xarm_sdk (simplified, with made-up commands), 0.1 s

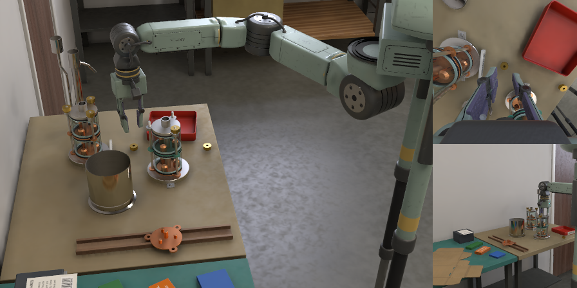R 845 -59 94, 0 0 -100, -81 -58 0, 30. Base. Camera 267 1300 1026, 20 -80 -57, -97 -24 0
arm.set_servo_cartesian([844.7, -59.5, 94.4, -179.8, 0.1, -54.6])
arm.set_gripper_position(211)
base.move(0.0, 0.0, 0.0)

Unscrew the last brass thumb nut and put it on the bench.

arm.set_servo_cartesian([837.1, -54.4, 146.8, -180.0, 0.2, -52.5])
base.move(0.1, 0.0, 0.0)
